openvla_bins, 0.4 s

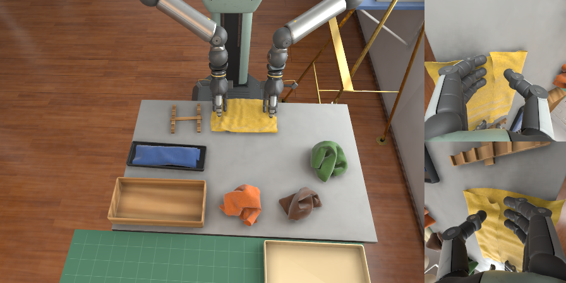R 31 -133 1341, 3 86 51, 6 -51 86, 29, tips 0 -24 145, 23 23 147, 0 23 146, -23 23 147. L 248 -127 1329, -1 86 50, -7 50 -86, 29, tips 0 24 145, 23 -23 147, 0 -23 147, -23 -23 147. Base. Camera 1870, -4 -54 -84

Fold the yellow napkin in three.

128 128 132 141 128 130 60 128 128 128 128 128 128 128 128 128 128 128 128 126 129 131 142 130 121 60 128 128 128 128 128 128 128 128 128 128 128 128 128 128 128
